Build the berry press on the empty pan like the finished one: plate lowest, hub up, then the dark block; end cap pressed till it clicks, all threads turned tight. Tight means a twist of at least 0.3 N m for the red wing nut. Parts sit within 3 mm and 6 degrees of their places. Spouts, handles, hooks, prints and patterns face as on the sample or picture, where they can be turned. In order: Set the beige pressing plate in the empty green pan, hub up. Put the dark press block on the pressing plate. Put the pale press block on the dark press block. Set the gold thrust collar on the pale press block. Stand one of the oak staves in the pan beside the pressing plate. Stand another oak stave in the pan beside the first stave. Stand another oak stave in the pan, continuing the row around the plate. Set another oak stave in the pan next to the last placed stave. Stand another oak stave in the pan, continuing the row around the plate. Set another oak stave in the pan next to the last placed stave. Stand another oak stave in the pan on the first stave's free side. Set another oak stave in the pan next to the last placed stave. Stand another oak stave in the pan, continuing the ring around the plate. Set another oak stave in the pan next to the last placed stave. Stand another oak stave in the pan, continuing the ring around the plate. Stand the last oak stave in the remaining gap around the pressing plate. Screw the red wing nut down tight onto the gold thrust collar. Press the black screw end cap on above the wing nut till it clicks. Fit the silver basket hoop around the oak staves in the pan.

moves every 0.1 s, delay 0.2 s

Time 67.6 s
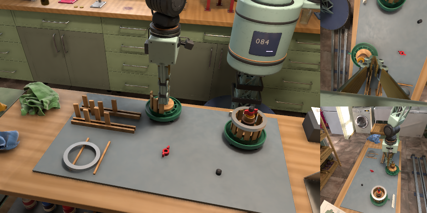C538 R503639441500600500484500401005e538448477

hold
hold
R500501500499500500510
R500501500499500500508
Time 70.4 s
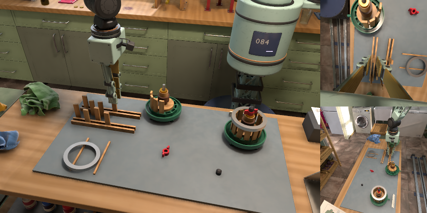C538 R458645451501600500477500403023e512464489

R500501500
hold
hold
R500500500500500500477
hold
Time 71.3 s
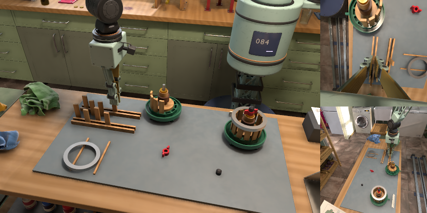C538 R458648451500600500477500403006e512465489

hold
hold
R500497500
R500491500
R501479500500499500500
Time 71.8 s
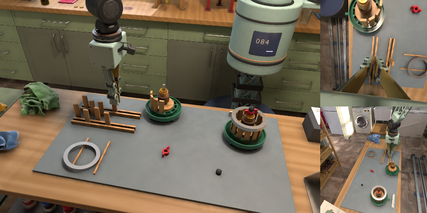C538 R458648451500600500477500403005e512465489

R503467500500496500500
R511459499500492500500
R524458496500489499500
R537465494501488499500
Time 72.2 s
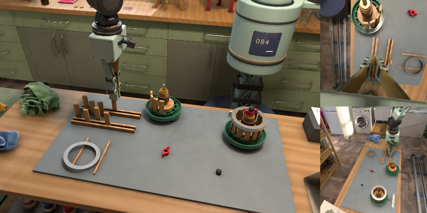C538 R458642451499600500478500403005e515459491

R547473493501488499500
R551481492501489499500
R553483491501489498500
R553484491501489498500
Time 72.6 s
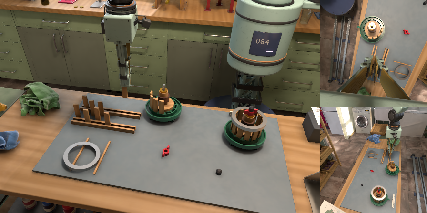C538 R472625449498600499495499400005e528444492

R553484492501489498500
R550490492501489498500
R544501493500489498500
R532519494500488497500
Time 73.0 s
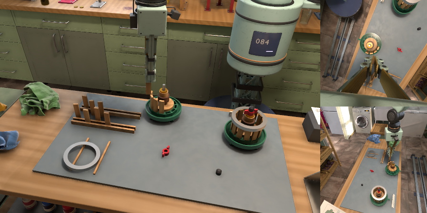C538 R494618445498600500511500401005e542434490

R518535497500489497500
R507542499500491498500
R502537500500493499500
R501523501499495500500
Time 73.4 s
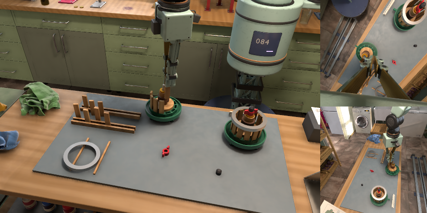C538 R508624443499600500527500404005e547435484

R500514500499497501500
R500507500
R500503500
hold
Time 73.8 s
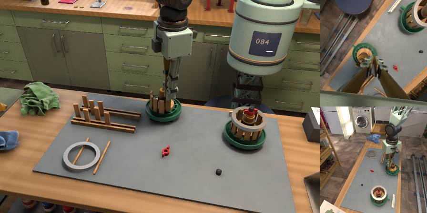C538 R509635443500600500535500406005e542443479

hold
hold
hold
R500503501
R500506501
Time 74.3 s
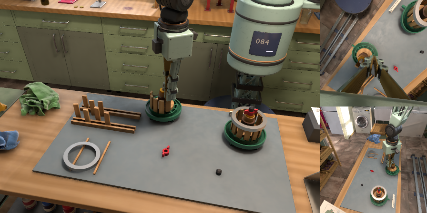C538 R509636443500600500535500406005e542443478

R500510500
R500511500
R500510500
R500507500
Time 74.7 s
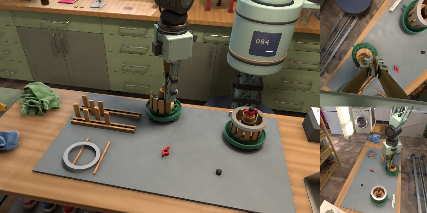C538 R509638443500600500535500406005e540445477

R500504500500500500500
hold
hold
R500501500500500500510
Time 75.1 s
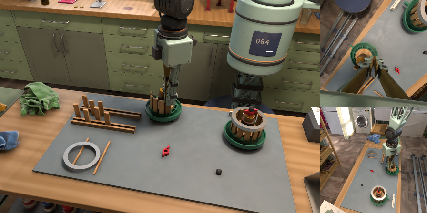C538 R509641443500600500535500406005e539448476

R500501500500500500508
hold
hold
R500496500
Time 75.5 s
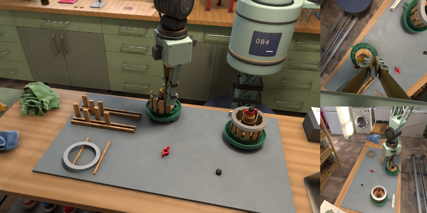C538 R509641443500600500535500406013e539448476

R500491500
R500482500500501500500
R500471500500504500500
R495463499500508500508
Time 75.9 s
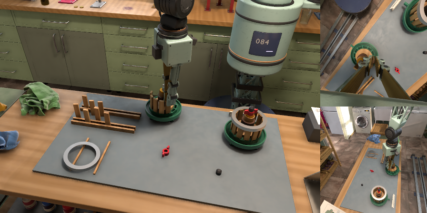C538 R509640443500600500535500406014e540446477

R488463498500511499500
R476475495501512499500
R463491492501512499500
R454505490501512500500
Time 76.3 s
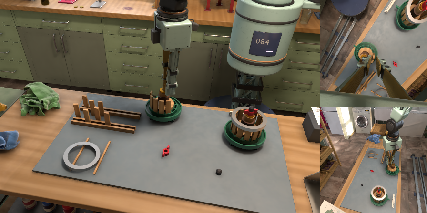C538 R507626442499600499526499403022e544437483

R449513490500511500500
R450515490500511500500
R449516489499511501500
R449516489499511502500
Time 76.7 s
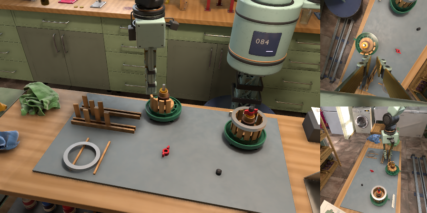C538 R492625440501600501511501401022e536443484

R449515490499511502500
R451516490499510502500
R456518490499510502500
R467520493499508503500
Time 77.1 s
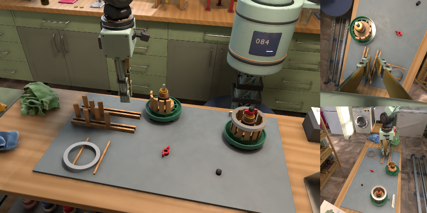C538 R469632435502600501493501400022e524456483

R482524496499506503500
R494524498499504503500
R499522499
R500517500
